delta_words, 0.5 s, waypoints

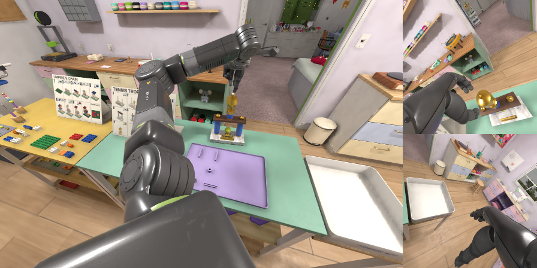R 504 232 -87, 0 100 0, 91 0 41, 96, tips 15 -12 123, 21 106 124, 4 106 125, -13 107 122, -28 104 102. L 144 274 613, -4 100 6, 0 6 -100, 45, tips 15 -17 124, 23 -76 125, 6 -77 125, -10 -40 66, -21 -39 60. Base. Head 66 42. Camera 612, -1 68 73, 100 1 0

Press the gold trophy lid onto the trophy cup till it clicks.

R left 1 near 1 tipaway 0t500500500 L left 30 down 2 near 81 tipaway 0t500501500i500500500m500500500r500500500l500500500 B500500500
